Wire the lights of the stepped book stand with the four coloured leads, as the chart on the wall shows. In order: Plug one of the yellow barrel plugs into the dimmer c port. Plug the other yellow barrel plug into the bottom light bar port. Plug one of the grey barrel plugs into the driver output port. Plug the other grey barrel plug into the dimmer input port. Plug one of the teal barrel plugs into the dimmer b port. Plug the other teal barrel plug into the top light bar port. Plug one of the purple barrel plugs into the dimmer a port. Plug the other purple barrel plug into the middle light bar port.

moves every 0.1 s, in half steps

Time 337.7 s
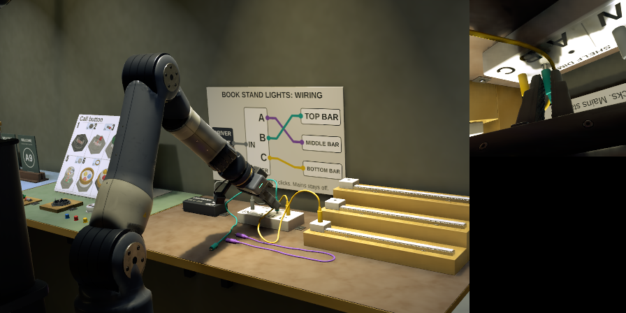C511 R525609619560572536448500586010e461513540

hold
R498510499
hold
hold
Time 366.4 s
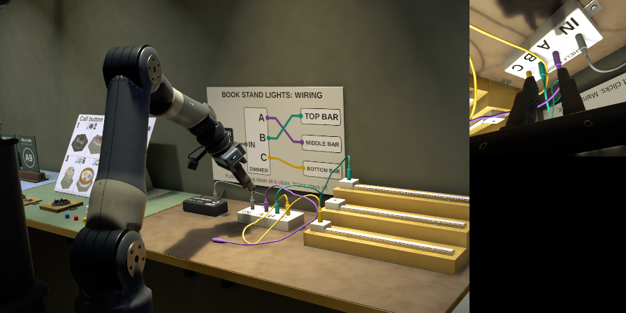C511 R508592616547586518464500593026e453508533

R488436478489522531500
R490436479490522529500
R490434476492522530500
R490436472493522532500
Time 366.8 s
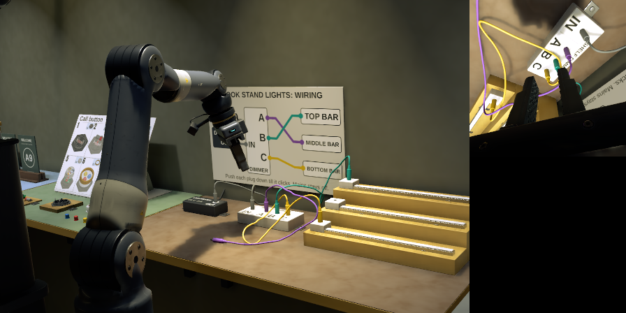C511 R505578612528596506479500598026e455508532

R488442468493522532500
R485450461495522533500
R484468453496522531500
R481490446499522531500
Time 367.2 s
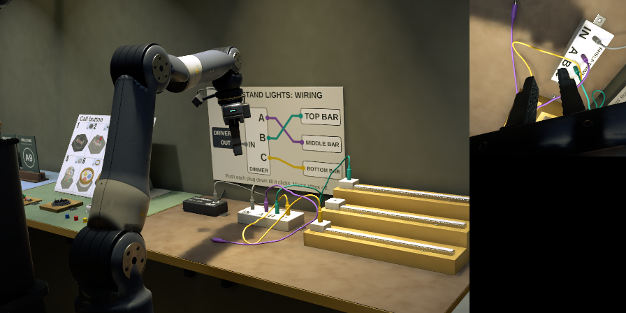C511 R501568604505600500495500600026e457508530

R480516448499522531500
R484538456500522532500
R488552468502522533500
R492556476503522531500
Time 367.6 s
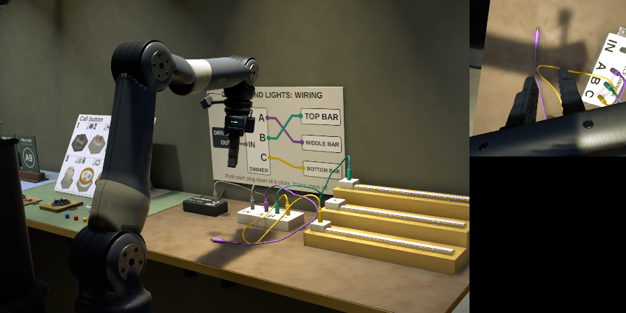C511 R497575595481598503512500599026e460507525

R495558479503522531500
R495560482506522531500
R494560484507522529500
R494560484509520530500
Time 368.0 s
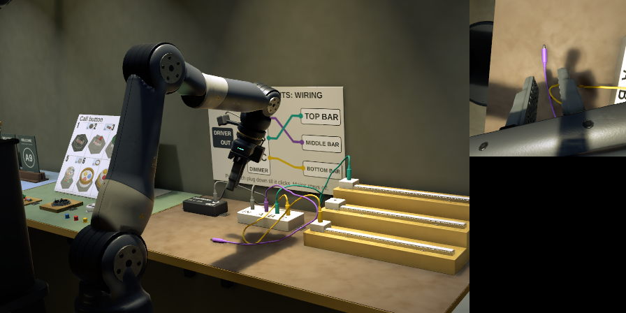C511 R496588591460591512528500596026e465508525

R494560484510520528500
R497560483510522528500
R496558485511520527500
R497548486512518522500
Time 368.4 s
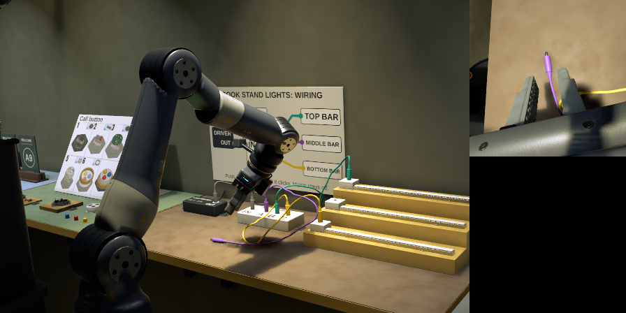C511 R495601588444579526543501590026e473511526

R496538488509514518500
R498528492508510513500
R499518494504506508500
hold
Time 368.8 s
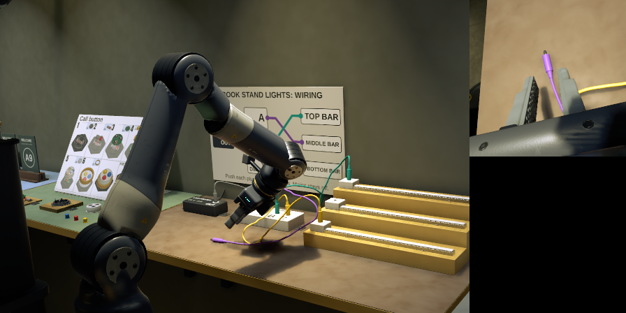C511 R495608586439571535550500586026e478513526

hold
hold
R487510505
R472522513
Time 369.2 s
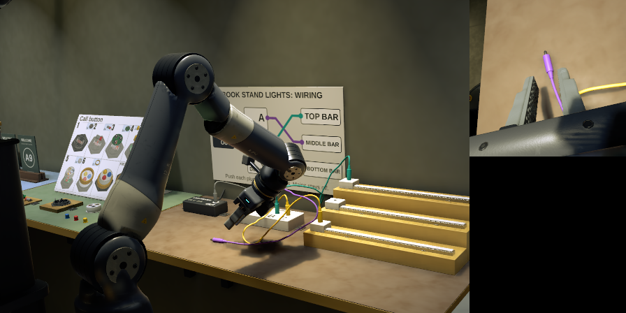C511 R494609587439571535550500586026e478514527

R463532519
R462536518
R472536513
R483530508
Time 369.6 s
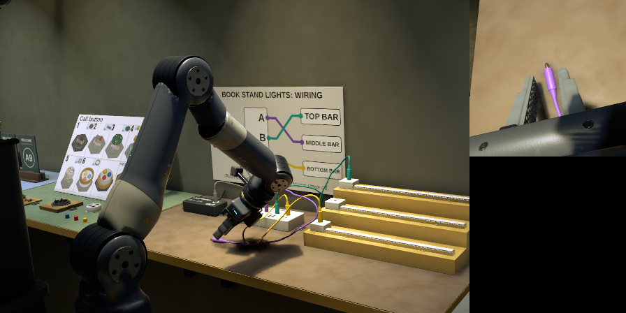C511 R487617591439571535550501586026e478515531

R491522503
R494514501
R497508501
hold
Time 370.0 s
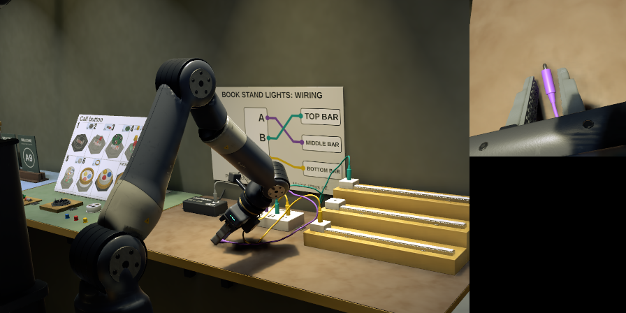C511 R485620592439571536550500586026e478516533

R498506499500500500500
hold
hold
R497506501498500499474
hold
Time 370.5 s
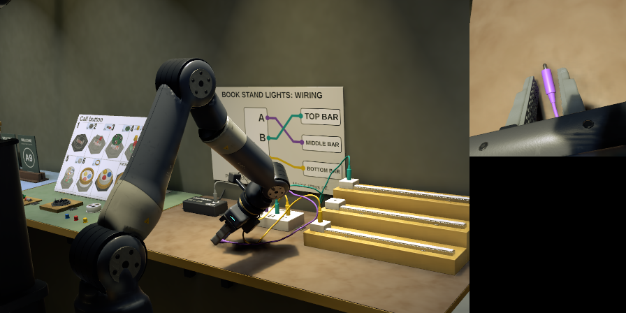C511 R485620591439571536550499586025e478516532

hold
hold
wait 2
R497504498
R495492497
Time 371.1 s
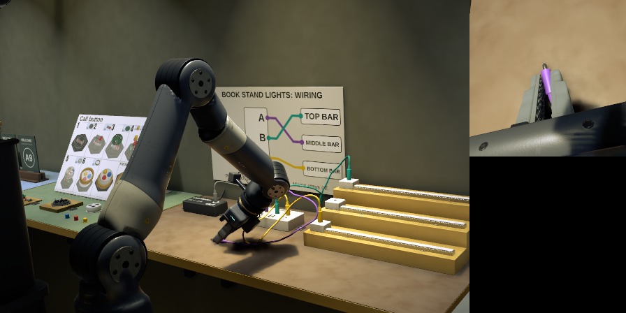C511 R486620592439571536550499586010e478516532

R493476493498498499500
R494454491498492496500
R494442491495484489500
R497440491493476486500
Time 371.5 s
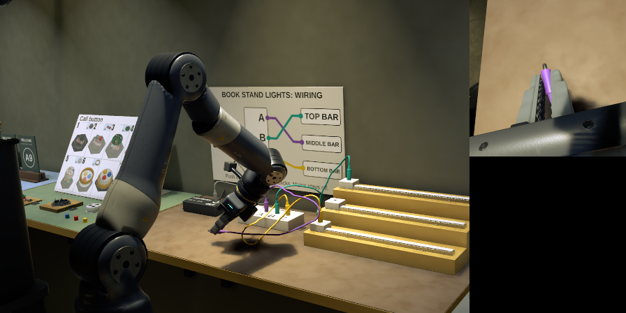C511 R484612590440574530545500589010e473512529

R501442491492470483500
R510448492492470480500
R519454496493470478500
R530458498496468478500
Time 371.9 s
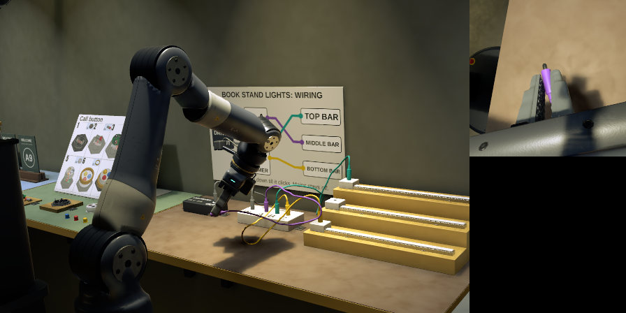C511 R486600589447584513524500597010e467509527

R538462501497468479500
R542468502497468479500
R545472501500468478500
R545476501500470478500
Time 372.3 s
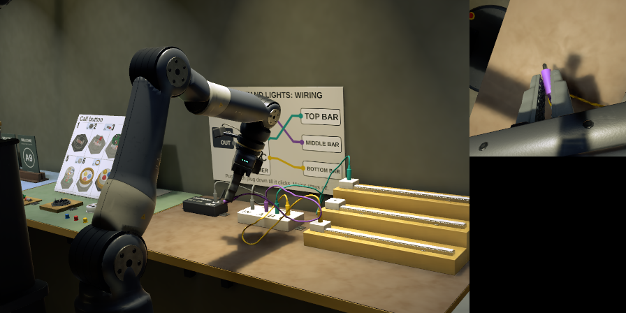C511 R495593589460592500499500600010e467510529

R547474502503470478500
R548474504503468478500
R547476502505470479500
R547476502505470479500
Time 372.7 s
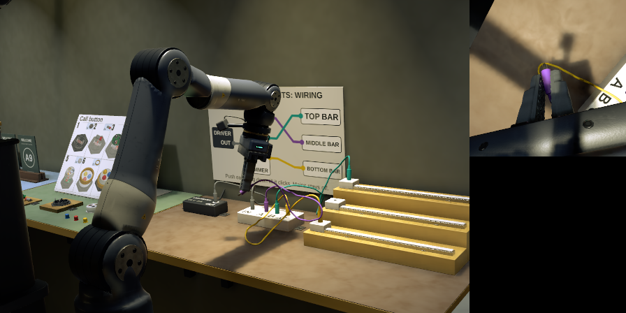C511 R504588590474596495479500598010e467510530

R549474502507468478500
R548474504509468480500
R548474501509470480500
R548474501512470479500
